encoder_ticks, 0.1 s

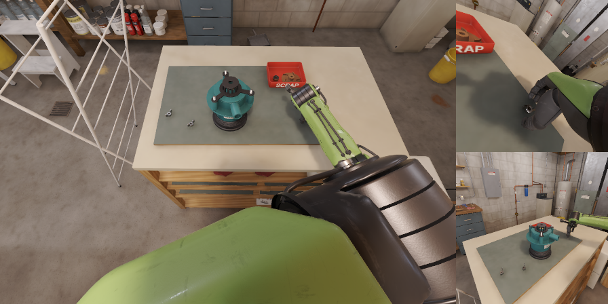R joints 6 39 82 -87 85, 424 -538 30, 0 -4 -100, 1 -100 4, 44, tips 15 16 124, 24 75 125, 6 75 125, -10 41 66. Torso joints 820. Base. Head -24 63. Camera 108 -26 694, 41 -18 -89, -40 -92 0
2117,2494,2984,1061,3019,44,15,16,124,24,75,125,6,75,125,-10,41,66,820,0,0,2048,1778,2766

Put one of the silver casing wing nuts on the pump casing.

2116,2494,2982,1067,3016,36,15,20,124,24,70,125,6,70,125,-10,41,65,820,0,0,2048,1778,2766
